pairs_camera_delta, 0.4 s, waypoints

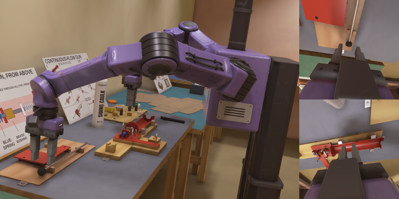R -81 15 1639, -12 97 20, 28 -16 95, 19. L -308 168 1104, -12 97 21, 95 17 -25, 41. Base. Camera 492, 12 -97 -21

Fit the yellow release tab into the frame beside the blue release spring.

R: position x=-65 y=-30 z=+157 rotation rx=+0.5 ry=+0.2 rz=-0.2 | L: position x=+0 y=+0 z=+0 | base forward=+0 left=+0 turn_left=+0.0
